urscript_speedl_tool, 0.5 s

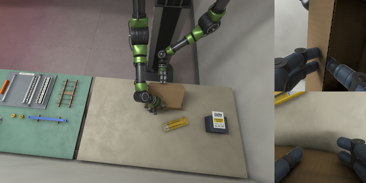R 132 935 212, 21 96 -17, -98 19 -9, 50, tips 0 -34 145, 12 33 146, -12 33 147. L 169 834 374, -9 -30 -95, -3 95 -30, 0, tips 0 8 146, 12 -8 145, -12 -9 146. Base. Camera 995, -1 94 35, 100 1 0

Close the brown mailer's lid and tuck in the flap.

speedl(in_tool([-0.001, -0.005, -0.021, -0.08, 0.01, -0.01]), a=5) # right
rq_move(151) # right
set_thumb([0.000, 0.000, 0.000]) # right
set_index([0.000, 0.000, 0.000]) # right
set_middle([0.000, 0.000, 0.000]) # right
speedl(in_tool([0.000, 0.029, -0.025, -0.72, -0.01, 0.00]), a=5) # left
rq_move(226) # left
set_thumb([0.000, 0.047, 0.012]) # left
set_index([0.000, -0.040, 0.008]) # left
set_middle([0.000, -0.042, 0.009]) # left
set_base([0.000, 0.000, 0.000])
